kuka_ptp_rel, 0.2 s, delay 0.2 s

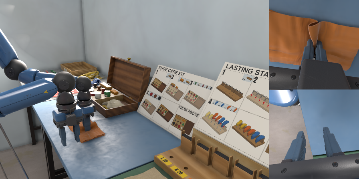R joints 18 -17 123 0 -106 72, 314 -291 100, 1 0 -100, 100 1 1, 39. L joints -37 20 65 0 -85 37, 458 -73 14, 1 0 -100, -1 -100 0, 7. Torso joints 722. Base. Camera 105 -1068 548, 51 80 -31, 84 -54 0

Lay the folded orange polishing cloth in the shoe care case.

R: PTP_REL {A1 0.03, A2 -0.12, A3 0.13, A4 0.01, A5 0.04, A6 -0.02}
L: PTP_REL {A1 -0.12, A2 -0.42, A3 1.28, A4 -0.02, A5 -0.72, A6 0.12}
L: GRIP(1.3)
